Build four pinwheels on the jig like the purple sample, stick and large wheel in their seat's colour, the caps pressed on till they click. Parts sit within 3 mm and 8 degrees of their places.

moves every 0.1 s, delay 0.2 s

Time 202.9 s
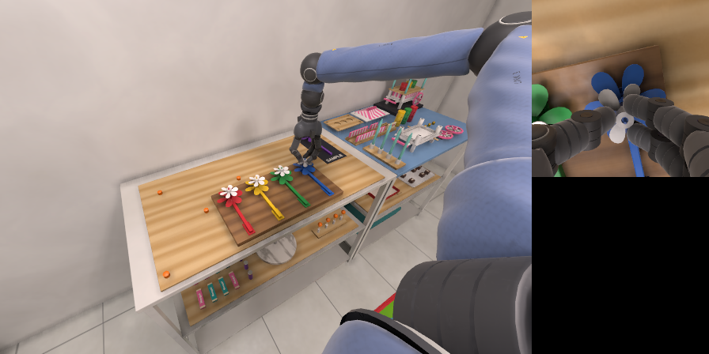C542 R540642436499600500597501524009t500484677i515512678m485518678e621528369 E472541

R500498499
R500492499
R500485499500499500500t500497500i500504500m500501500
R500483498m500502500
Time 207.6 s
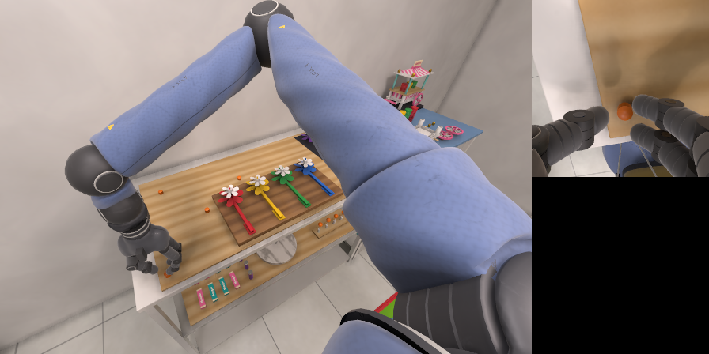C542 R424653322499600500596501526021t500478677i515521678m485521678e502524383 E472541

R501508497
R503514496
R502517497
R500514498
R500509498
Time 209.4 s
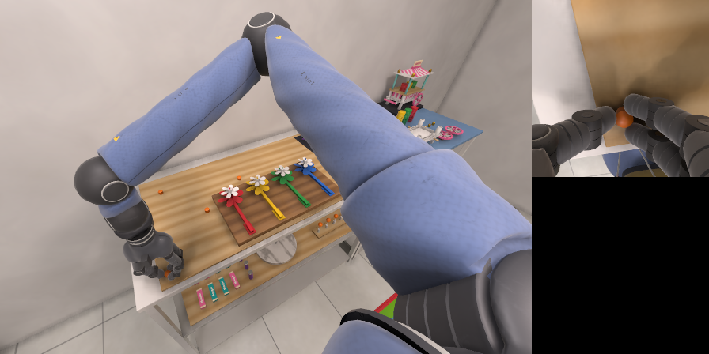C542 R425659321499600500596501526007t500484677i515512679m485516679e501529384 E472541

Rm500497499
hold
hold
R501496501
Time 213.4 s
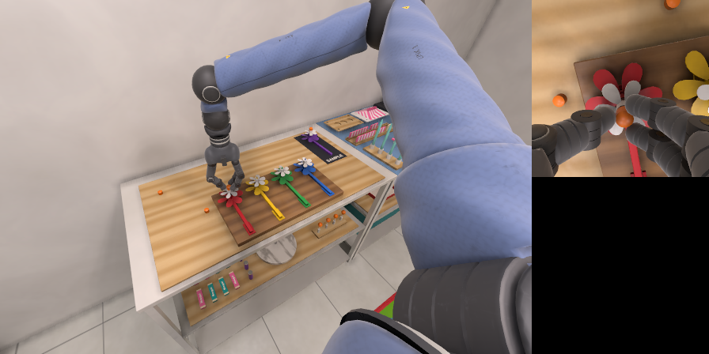C542 R464639392499600500596501526009t500484677i515514678m485517679e566517387 E472541

Rt500498500
Rm500499499
hold
R500499499
R500493499
R500487499
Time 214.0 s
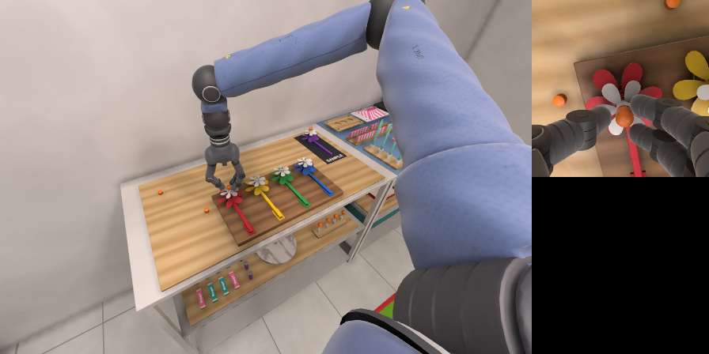C542 R464639392499600500596501526016t500480677i515519678m485519678e566517387 E472541

R505487500
R510492501
R514497502e513498497
R513500502e511498497
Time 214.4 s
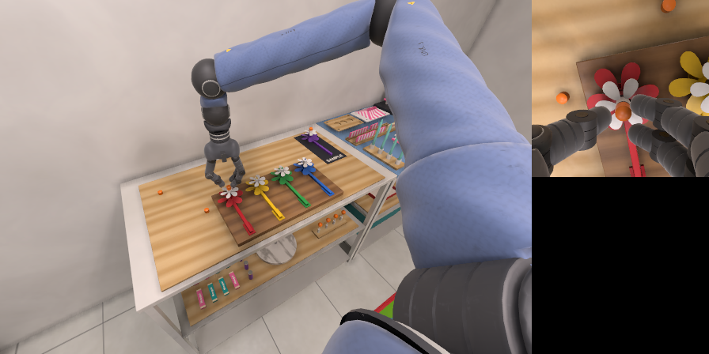C542 R465635392499600500596501526016t500480677i515519678m485519678e568515386 E472541

R508501501
hold
hold
hold
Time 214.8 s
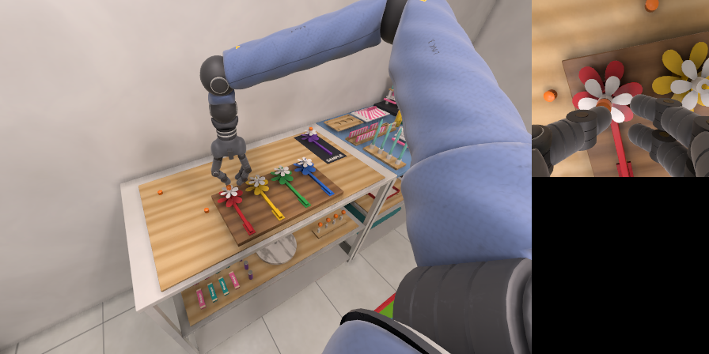C542 R469634393499600500596501526016t500480677i515519678m485519678e572514385 E472541

R499502499
R500505499
R500507498
R500507498
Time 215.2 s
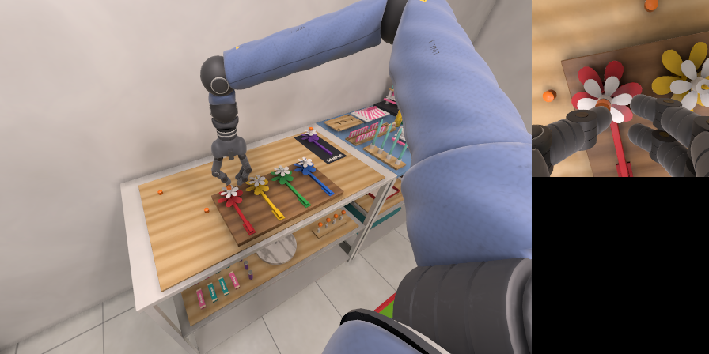C542 R470634393499600500596501526016t500480677i515519678m485519678e572514385 E472541

R500508498t500499500
R500511498
R501513498
R502513498
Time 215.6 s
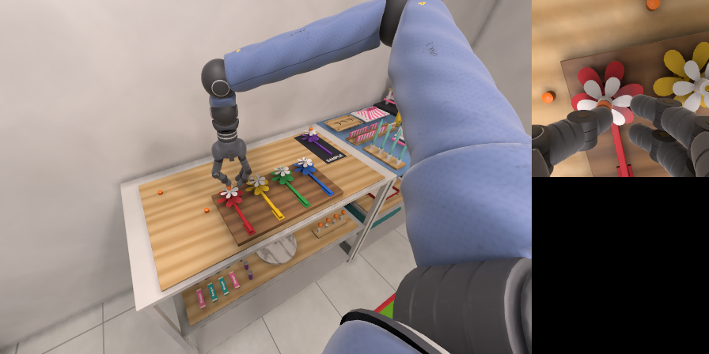C542 R469636393498600500596501526015t500482676i515519678m485519678e572515386 E472541

R502514498t500495503
R502516498
R503516498t500493504
R503517498t500492505
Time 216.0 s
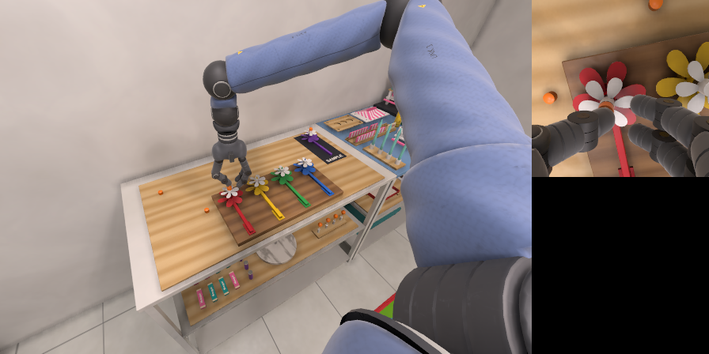C542 R469637394497600500596503526013t500484674i515519678m485519678e573516386 E472541

R503518498
R503519497t500490506
R504520497t500489507
Rt500488507
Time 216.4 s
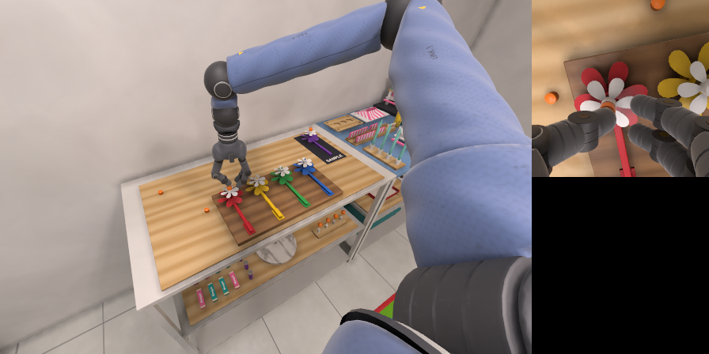C542 R469637394496600500596504526012t500485673i515519678m485519678e573517387 E472541

Rt500486508
R504521498t500486507
Rt500485508
Rt500484508
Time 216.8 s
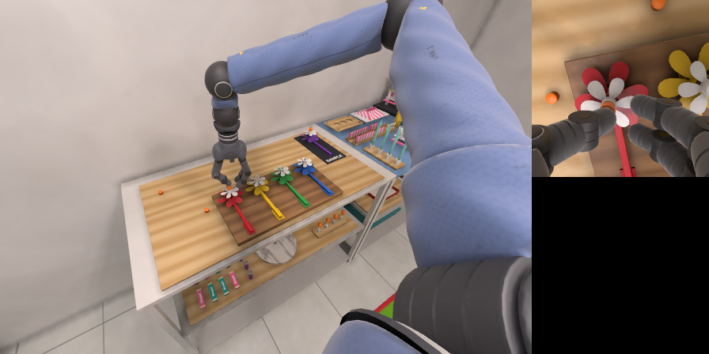C542 R469637394496600500596504526012t500484674i515519678m485519678e574517387 E472541

R504520497t500483508
R504515497t500482507
R503508497t500482507
R502502497t500483506
R500496497
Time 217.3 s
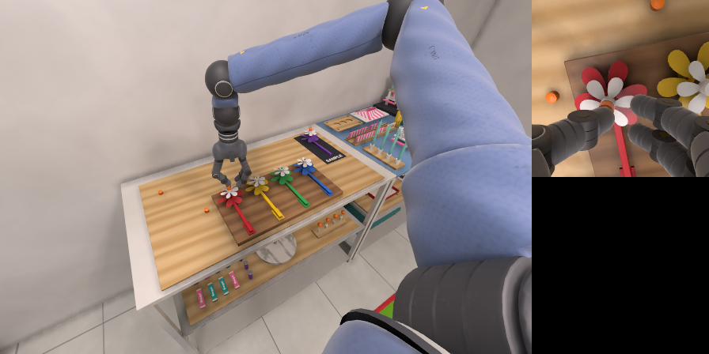C542 R469636394496600500596504526014t500482676i515519678m485519678e574517387 E472541

R500495497t500491502e492489498
R499493498t500497499i500502500m500502500e493490498
R496488498t500507496
R490488499t500511495
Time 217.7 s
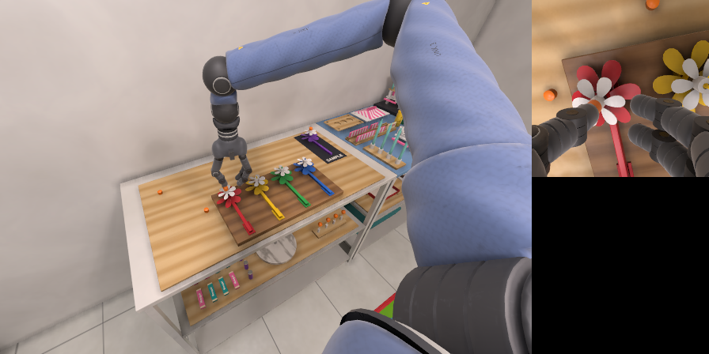C542 R470634393498600500596502526030t500466682i515519678m485519678e573514385 E472541

R473495503
R454504506t500506498
R440512508
R435517509e436509506
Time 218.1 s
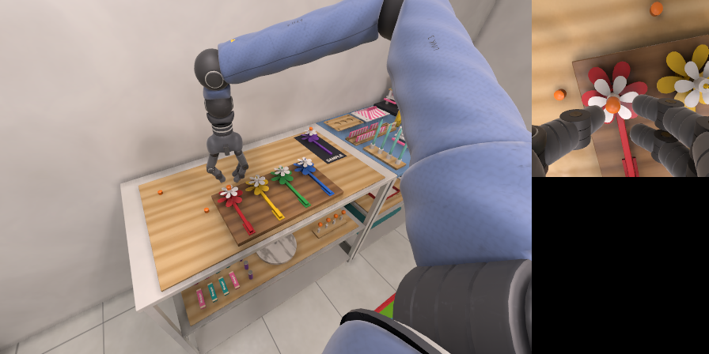C542 R464630394499600500596501526023t500475677i515520678m485521678e567512385 E472541

R434520509e435512503
R435520509e437516501
R435521508e437518498
R434520509501501502500e436517494
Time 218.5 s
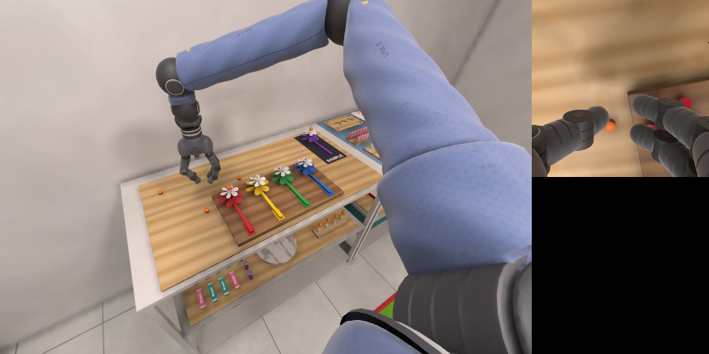C542 R442635397500600499596500526021t500477677i515521678m485521678e541515388 E472541

R434520509e436520491
R436520509
R443518508
R454517506
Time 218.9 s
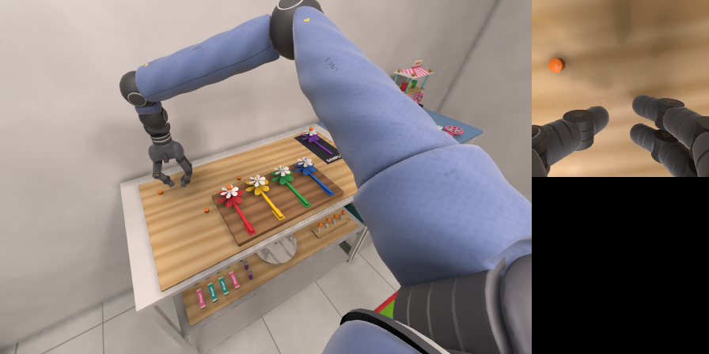C542 R411645402500600499597501526021t500477677i515521678m485521678e513522386 E472541

R471513504
R485510502
R495505501
hold
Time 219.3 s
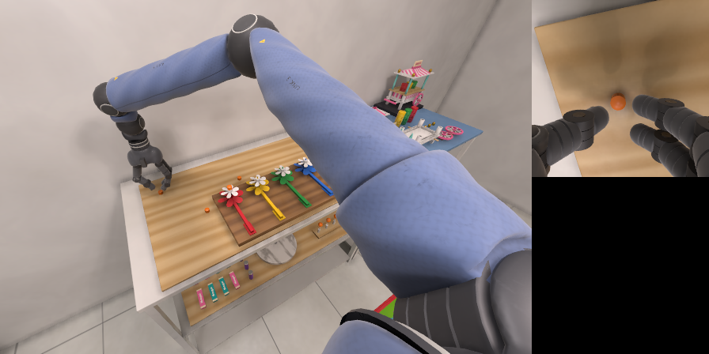C542 R392652405499600499597501526021t500477677i515521678m485521678e494530381 E472541

hold
hold
R501508499
R501514499
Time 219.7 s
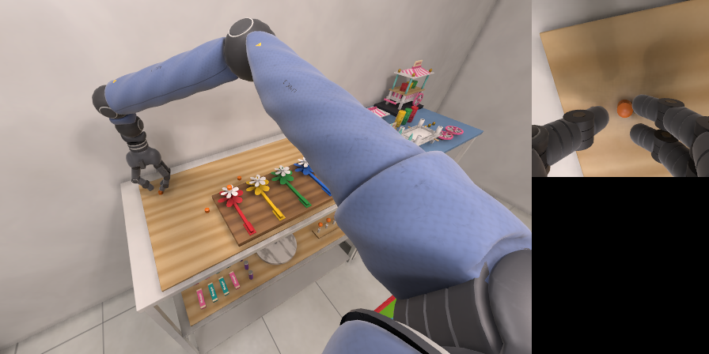C542 R390653406498600500597502526021t500477677i515521678m485521678e492531381 E472541

R501517499
R500514499
R500508499
R500503498
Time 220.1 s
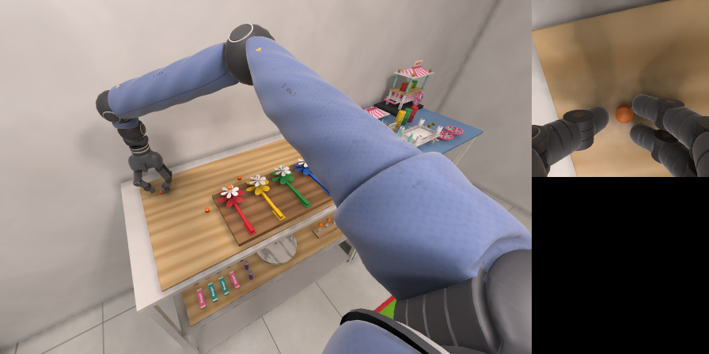C542 R391657406499600500597502526021t500477677i515521678m485521678e492534381 E472541

hold
Ri500501500
hold
R500501499
R500500499t500505500i500496500m500496500
Ri500495500m500495500
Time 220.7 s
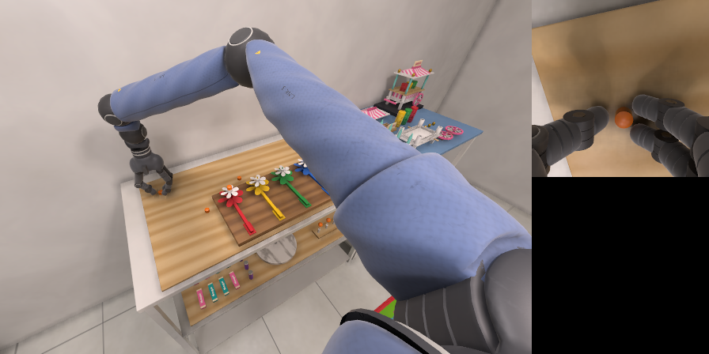C542 R391659406498600500597502526021t500478677i515521678m485521678e492535381 E472541

Rt500506500
Rt500506500i500495500m500495500
Rt500506500i500495500m500495500
Rt500506500i500495500m500495500
